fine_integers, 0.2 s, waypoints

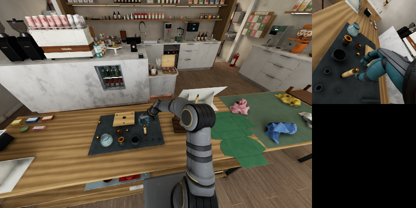R 511 159 956, 0 0 -100, 37 93 0, 33, tips 13 17 104, 20 62 105, 5 62 105. Base. Head -9 41. Camera 23 146 1571, 74 -11 -66, -15 -99 0
51068,15944,95552,-5911,-30824,23,3269,1268,1659,10391,1955,6197,10531,536,6177,10486,0,0,0,-1504,7212

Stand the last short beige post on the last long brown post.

51236,15717,90352,-5911,-30824,24,3292,1279,1634,10392,1953,6204,10529,534,6185,10482,-2,-81,0,-1483,7209
